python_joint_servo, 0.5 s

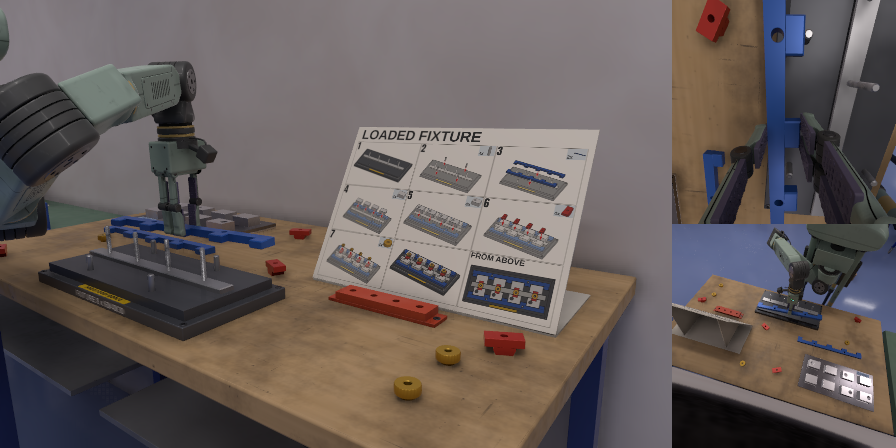R joints 104 108 -58 136 -55 97 120, 470 -131 964, 1 0 -100, -99 -16 -1, 34. Torso joints 597. Base. Camera -41 -961 1164, 73 65 -22, 67 -75 -2
arm.servo_j([1.809, 1.886, -1.020, 2.369, -0.964, 1.689, 2.099])
arm.gripper.move(0.034)
torso.move(0.597)
base.move(0.000, 0.000, 0.000)

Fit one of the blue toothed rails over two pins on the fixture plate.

arm.servo_j([1.890, 1.857, -1.005, 2.405, -0.960, 1.711, 2.139])
arm.gripper.move(0.000)
torso.move(0.595)
